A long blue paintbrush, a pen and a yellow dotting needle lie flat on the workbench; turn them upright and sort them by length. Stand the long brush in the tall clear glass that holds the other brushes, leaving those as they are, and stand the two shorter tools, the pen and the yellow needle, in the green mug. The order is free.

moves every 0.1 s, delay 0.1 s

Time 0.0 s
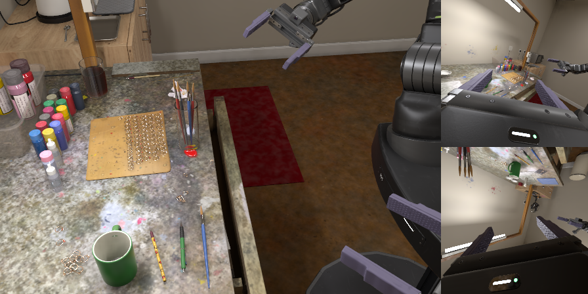C540 R526610468441507419575542449110e637562505 L550609339430507571571496571110e665558310

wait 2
R499500500502500499500
R496501500506499498500
R494501500509498497500
R492502499512498495500
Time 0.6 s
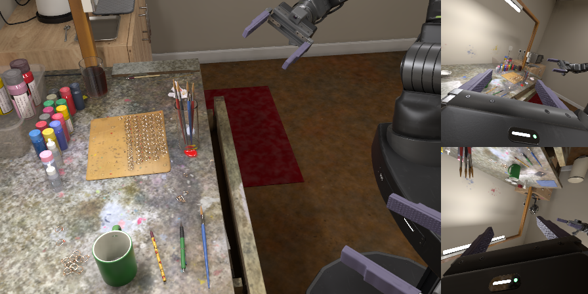C540 R525610468442513419576543452110e635559503 L550609339430507571571496571110e665558310

R489503498515498493500
R486505497517497492500
R483507496519497491500
R479509493521497490500
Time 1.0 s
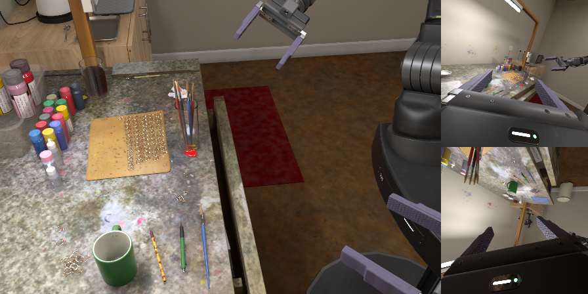C540 R520611467449538423583544466110e626549493 L550609339430507571571496571110e665558310

R477512489522496489500e465480471
R475516485522496489500e459482468
R472521481521496488500
R471525476520495488500
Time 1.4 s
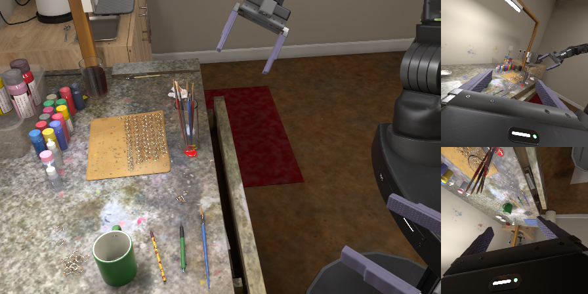C540 R509618462463569438592537485110e608541480 L549609339430507571571496571110e665558310

R472530470519495489500e452500471
R474536466516495490500e453506476
R476540464513495491500e453511478
R479542460511495492500e454516479
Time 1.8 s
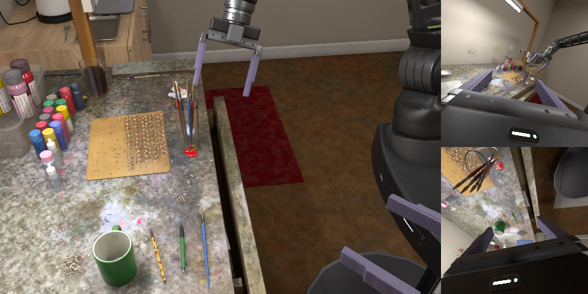C540 R497632449481588456598521501110e586544468 L549609339430507571571496571110e665558310

R483544459508496493500e457520482
R487543459505497494500e461522486
R491540460503498494500e465523489
R494536462501498495500e470524491
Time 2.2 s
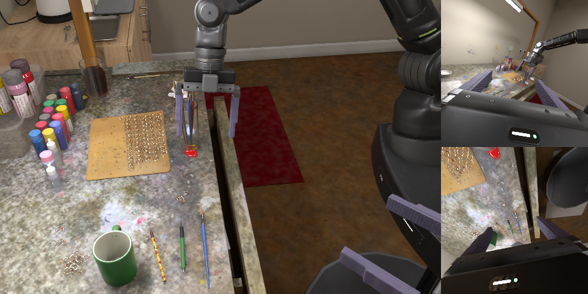C540 R489652430495594466599508509110e567554461 L549609338430507571571496571110e665558310

R497531466499499496500e476522494
R499526471498500497500e481519496
R500520477498500498500e486516498
R501514483499500498500e490512499
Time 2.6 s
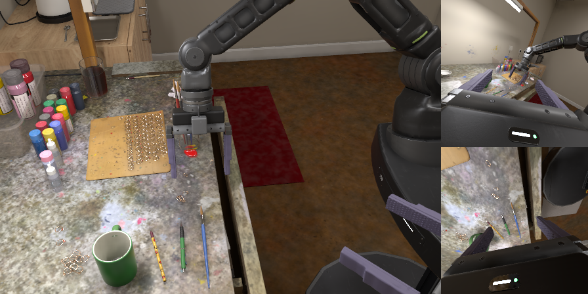C540 R488665416503594465599501511110e558563459 L549609338430507571571495571110e665558310

R501508490499500499500
hold
hold
hold
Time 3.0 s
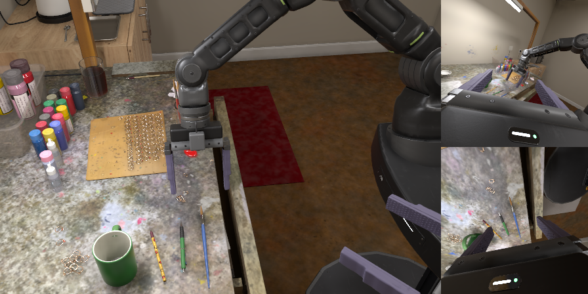C540 R488668412504593464599500511110e556565459 L549609338430507571571495571110e665558309

hold
hold
R502499501
hold
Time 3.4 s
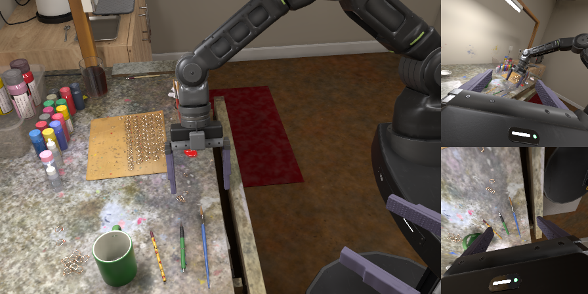C540 R488668412504593464599500511110e556565459 L549609338430507571571495571110e665558309

hold
R501504500500500500482
R501509498500500500460
R501516497500500500460
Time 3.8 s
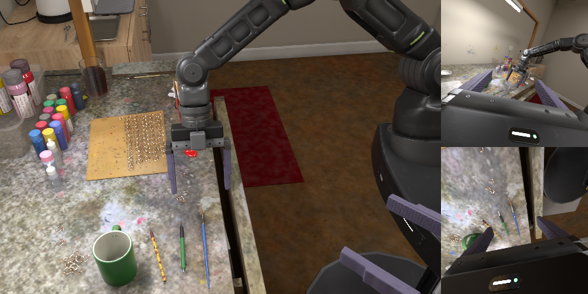C540 R488670412504593464599500511110e556565459 L549609338430507571571495570110e665558309

R501521496500500500460
R501524496
R501524497
R501523497
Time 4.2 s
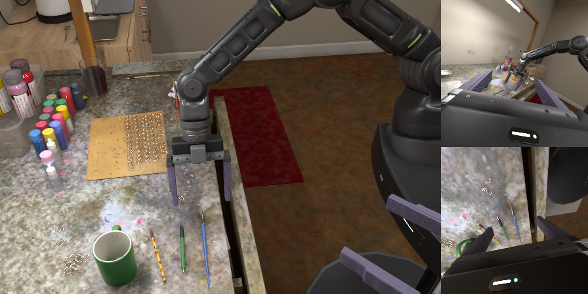C540 R488679410505593464599499511110e552570457 L549609338430507571571495571110e665558310

R501522496
R501518497500501501460
R501512498500501501460
R502506499500500500460
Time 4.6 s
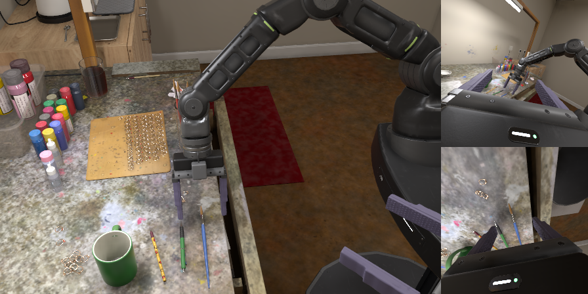C540 R488688408504593464600500510082e550574456 L549609338430507571571495571110e665558310

R501501500500500500460
R500499501500500500461
R501499501
hold
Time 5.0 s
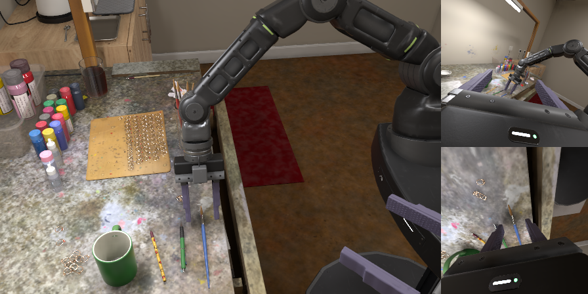C540 R488689408504593464599500510046e549575456 L549609338430507571571495571110e665558309

hold
R501500500
R501505499
R501510499500501501500
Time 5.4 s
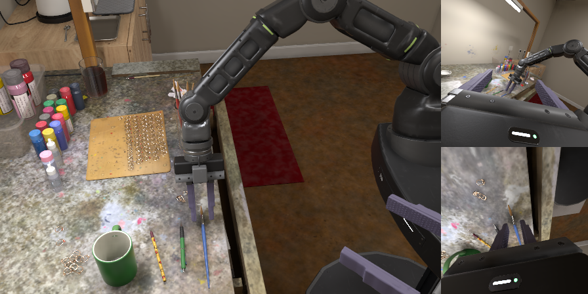C540 R488689408504593464599500510030e549575455 L549609338430507571571495571110e665558309

R501509499
R501506500
R501503500
hold
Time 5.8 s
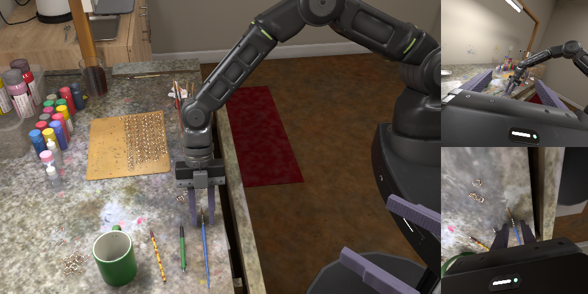C540 R489693407503593464600500509030e548577455 L549609338430507571571495571110e665558309

hold
R501499500499500500470
hold
R500500501500500500500
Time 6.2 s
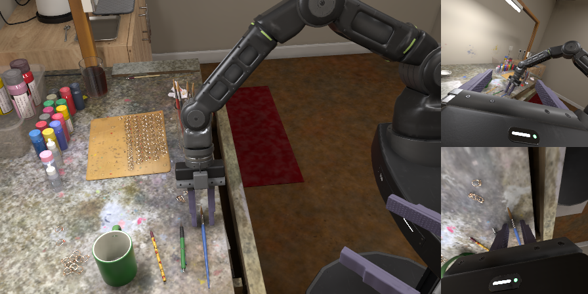C540 R489693407503593463600500509030e548577456 L549609338430507571571495570110e665558309

hold
hold
hold
hold
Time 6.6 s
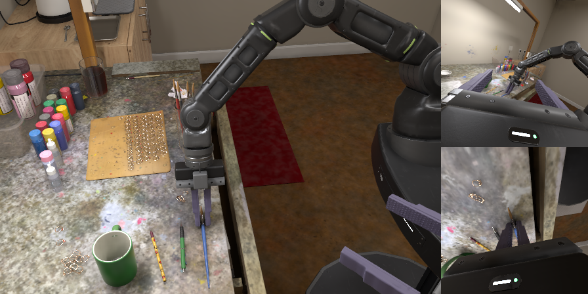C540 R488693407503593464600500509007e548577455 L549609338430507571571495571110e665558309

hold
hold
hold
R501489501
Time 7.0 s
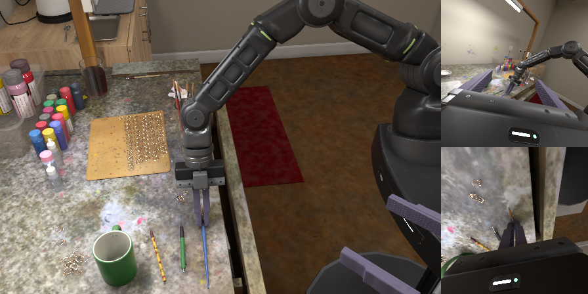C540 R488693407503593464600500509006e548577455 L549609338430507571571495571110e665558309

R501478502501499501500
R502468506503495506500
R501463510506491511500
R501461513507489512500
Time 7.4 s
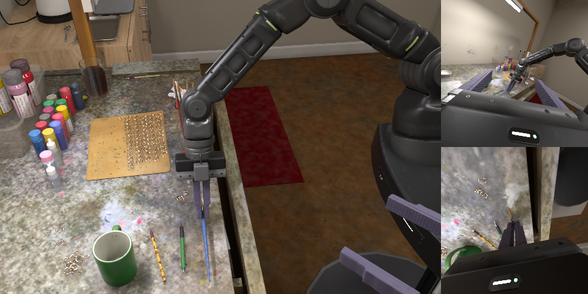C540 R489683409499594467599506514006e555566456 L549609338430507571571495570110e665558309

R502463516508488512500
R502465519508488513500
R502465521507489513500
R503465523507489512500
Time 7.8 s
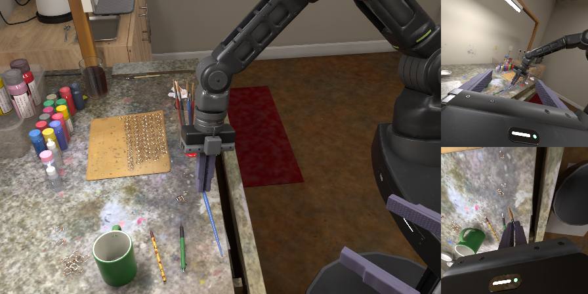C540 R489666416485596476592523533006e567553458 L549609338430507571571495570110e665558309

R504466525508489512500
R503468527508489513500
R503469528507489513500
R503469530507489513500
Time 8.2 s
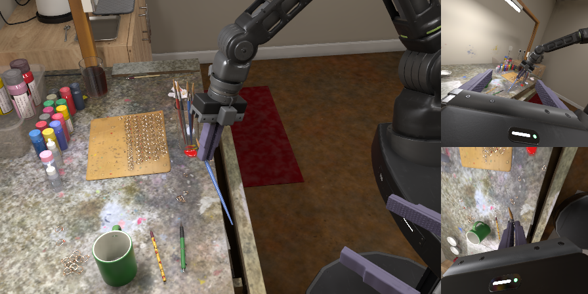C540 R490652427469594483578535551006e582545464 L549609338430507571571495570110e665558309

R503470531508489513500
R503472531508489512500
R502473531507489512500
R501474532507489513500
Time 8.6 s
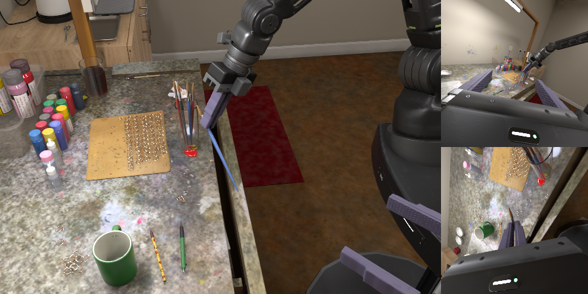C540 R492639441454588487561542568006e597541472 L549609338430507571571496570110e665558309

R501475533508489513500
R501476533508489513500
R500477532507489513500
R498478531507489513500
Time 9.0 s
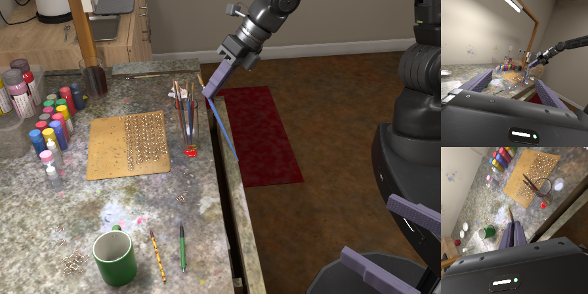C540 R492627455439578488539543582006e611540477 L549609339430507571571496570110e665558309

R497480531507489513500
R497482529507489513500
R496483528508489513500
R494484527508489513500
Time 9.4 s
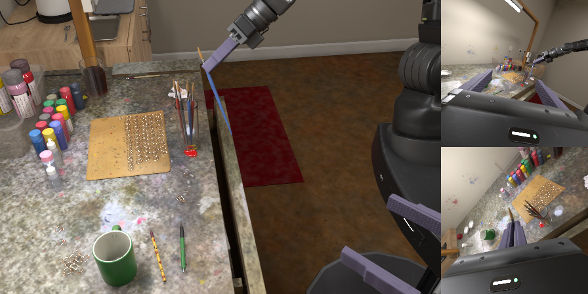C540 R491619468427567484516539591006e620542483 L549609339430507571571496570110e665558309

R492485526507488513500
R492487523507488513500
R491490522508489513500
R489492519508489514500
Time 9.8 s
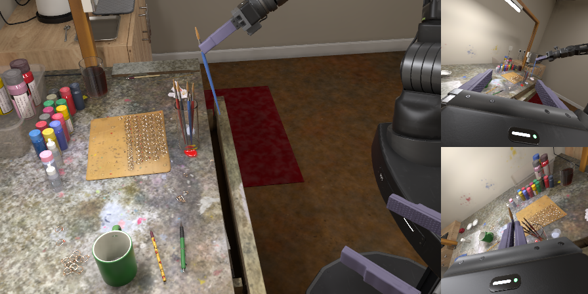C540 R487612479419553477493529595006e624551497 L549609339430507571571496570110e665558309

R487493516507489514500
R485496513507489513500
R484497510507490512500
R486498506506492510500
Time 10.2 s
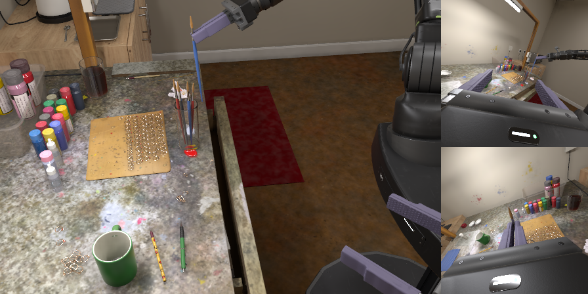C540 R481610486414539468472515595006e622568513 L550609339430507571571496571110e665558310

R491500503504494507500
R496500502502497504500
hold
R500499499
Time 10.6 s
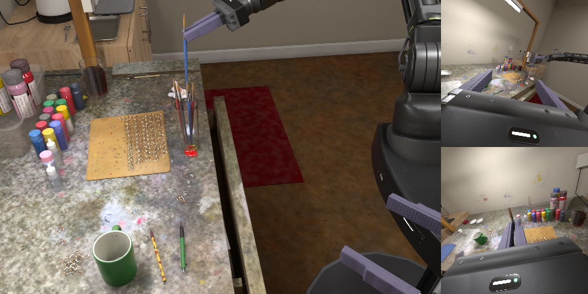C540 R478610487413533464464507593006e620575518 L549609339430507571571496571110e665558310

hold
R500501499
R500508500
R500516499
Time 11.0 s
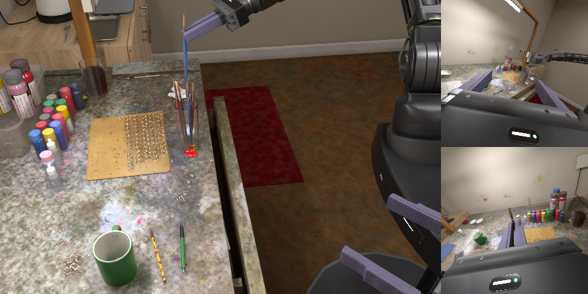C540 R477611487413533464464507593006e620576518 L549609339430507571571496571110e665558309

R500528499
R501538500
R501541500
R501541500501500499500
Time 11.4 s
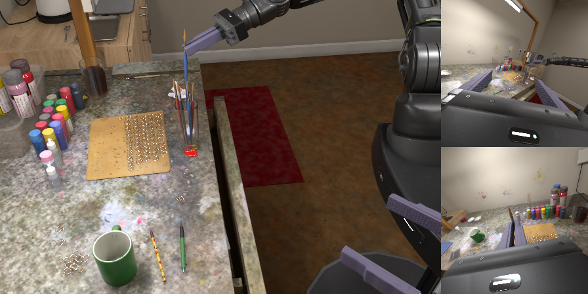C540 R477624487413533463464507593006e619586522 L549609339430507571571496570110e665558310

R501541499
R500540500
R500534500
R501525500
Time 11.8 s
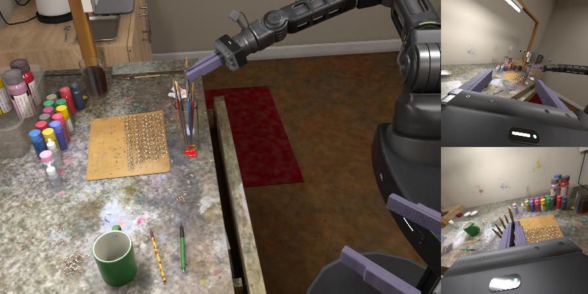C540 R477642487413534464464507593006e616597525 L549609339430507571571496571110e665558310

R501515499
R501508500500500500524
hold
R500501500
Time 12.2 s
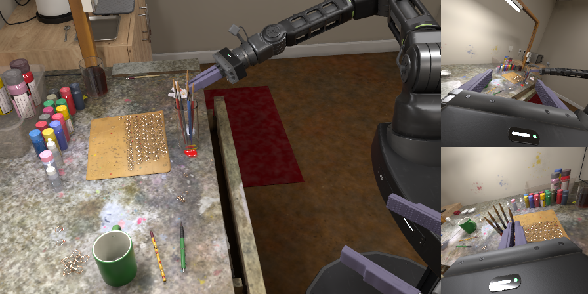C540 R478648487413534464464507593006e616601526 L549609339430507571571496571110e665558310

hold
hold
hold
hold
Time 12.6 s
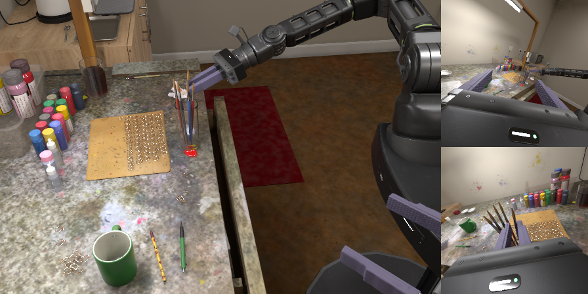C540 R477648487413534464464507593026e616600526 L549609339430507571571496571110e665558309

hold
hold
hold
hold
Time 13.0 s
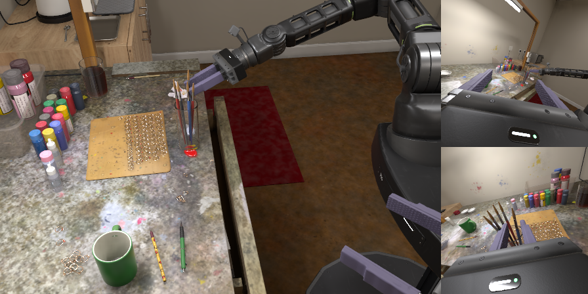C540 R477648487413534464464507593030e616600526 L549609339430507571571496571110e665558309

hold
hold
R500500499
hold
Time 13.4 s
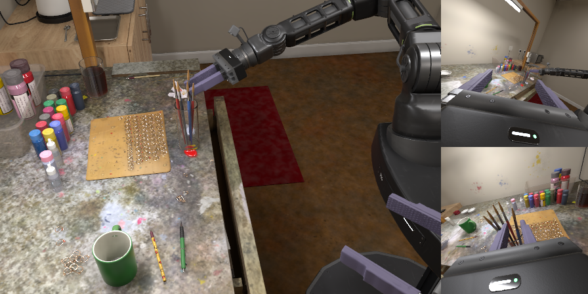C540 R477648487413534464464507593030e616600526 L549609339430507571571496571110e665558309

hold
hold
R506495502
R513488506
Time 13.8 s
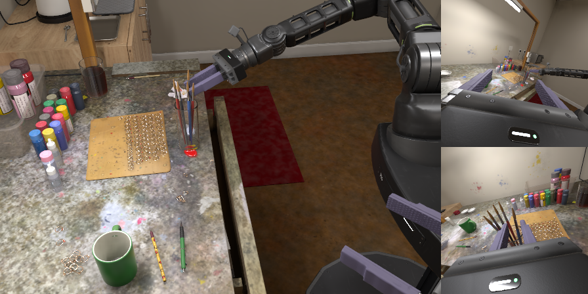C540 R478648487413534464464507593030e617600526 L549609339430507571571496571110e665558309

R522480509
R527473510500500500540
R527469511500500500540
R525467510500500500540e530481490
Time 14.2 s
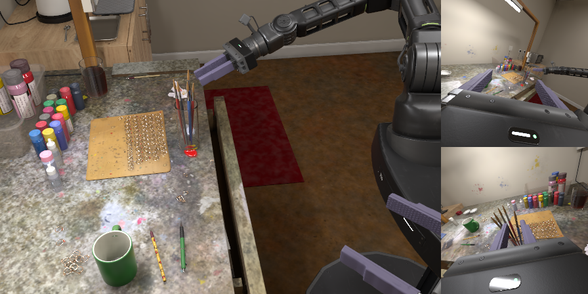C540 R488638491413534464464506593030e630593523 L549609339430507571571496570110e665558309

R523465510500499500540e527480488
R522463509499499501540
R519461508499500501540
R517462506500500500540
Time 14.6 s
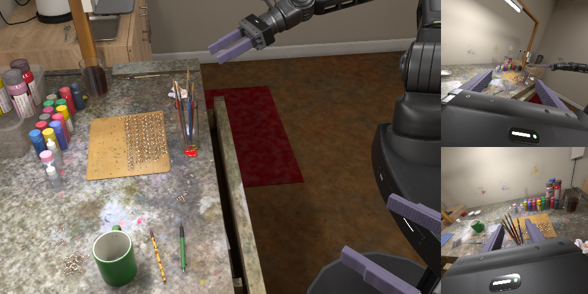C540 R498623495413534464464507593062e641584517 L549609339430507571571496570110e665558310

R512470504500499500540
R507479503500499501534
R503489501
R501496500
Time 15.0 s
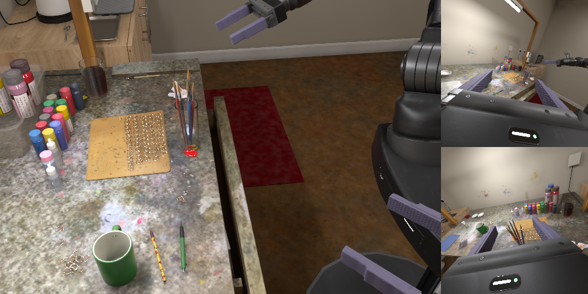C540 R502611497413534464464506593098e645580514 L550609339430507571571496570110e665558310

hold
hold
hold
L499501499499500499500
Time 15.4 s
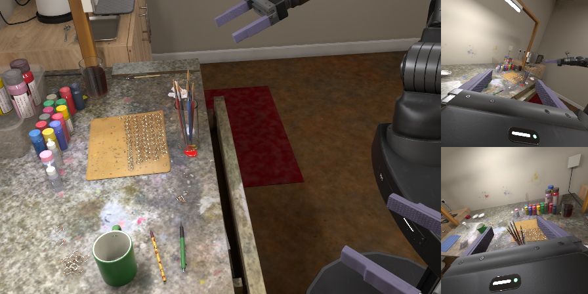C540 R503611497413534464464506593110e646581514 L550609339430507571571496570110e665558310

L498504497497501498500
L496507495495501497500
L493509493493501495500
L490512490490502493500
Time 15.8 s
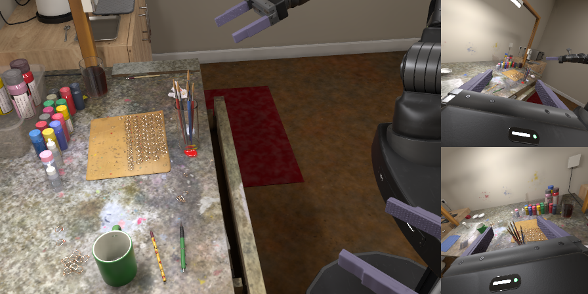C540 R503611497413534464464506593110e646581514 L548611337431514571571497570110e662555310

L487514488487503491500e473482507
L484515487485504490500e468480509
L482517487484504489500e465481509
L479518487482504488500e461482510
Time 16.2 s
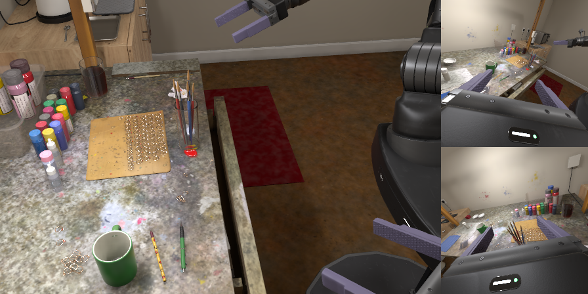C540 R503611497413534464464506593110e646581514 L542618332438537569575501566110e648547314

L475518488481505488500e456484511
L470518490481506488500
L466519494482506488500
L463520499482507489500
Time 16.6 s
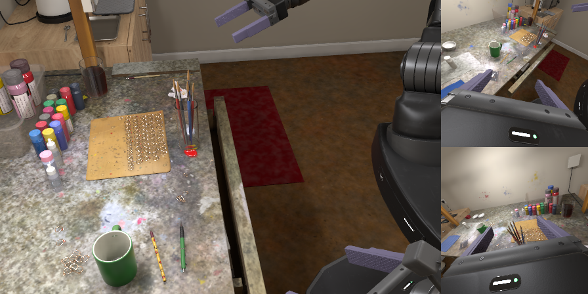C540 R503611497413534464464506593110e646580514 L530625328454566559581504558110e626541319

L460522504483507490500e446501513
L458524511484507492500e447507511
L457526517486507493500e448511511
L457528523489507494500e449515511
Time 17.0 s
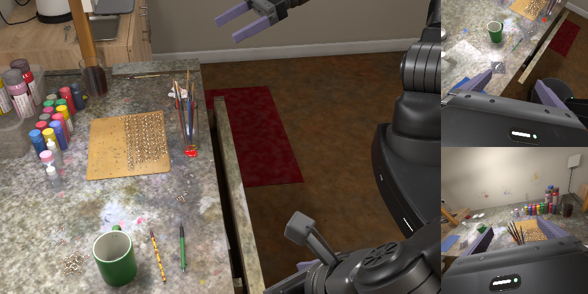C540 R502611497413534464464506593110e646580514 L512636331471585545588505547110e601544325

L460530527491506495500e452520510
L463531531493505497500e456523510
L466531534495505498500e460524509
L470530534497504498500e464525508
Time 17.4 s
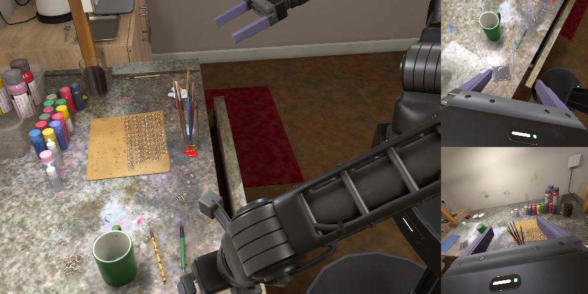C540 R502611497413534464464506593110e646580514 L494649344482591536593503538110e581554330

L474528533498503499500e469526507
L478526532500502500500e475525506
L483522529501501500500e479522505
L487519524e483519504
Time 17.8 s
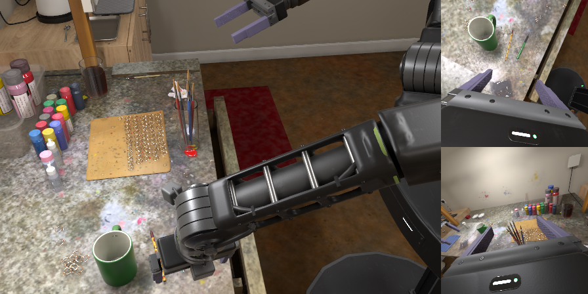C540 R502611497413534464464506593110e646581514 L483662359487593535594501533110e568566333

L490515519501500500500e487516503
R501499499 L493511514e491512502
L496506509501500501500
L499503504
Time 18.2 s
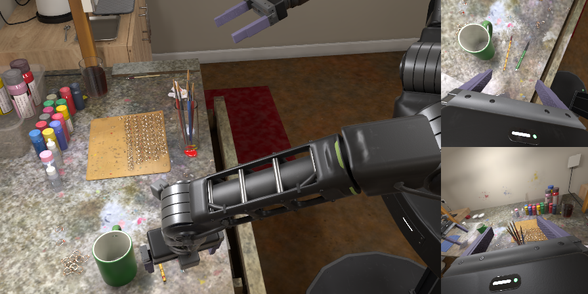C540 R502611497413534464464506593110e646581514 L479668367488592536594500533110e564571334

L500500500
hold
hold
hold
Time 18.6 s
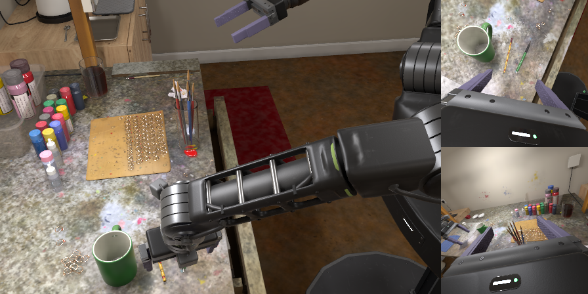C540 R502611497413534464464506593110e646581514 L478669368487592537594500533110e564571334

hold
hold
L502499499
hold
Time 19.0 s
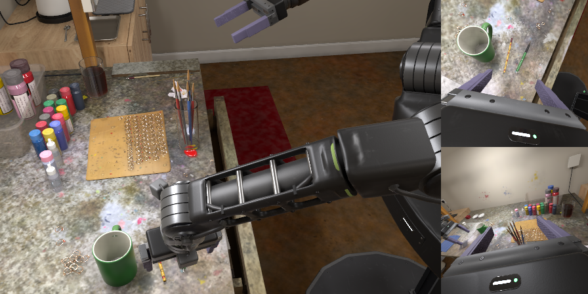C540 R502611497413534464464506593110e646581514 L478669368487592537594500533110e564571334

hold
L501499499
hold
L500500499500500500460
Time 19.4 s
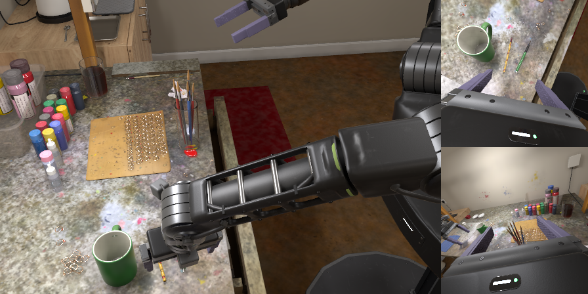C540 R502611497413534464464506593110e645581514 L479668368487592537594500533110e564571334

L498504501500500500460
L495509502501500499460
L490515504
L487520505500500500460
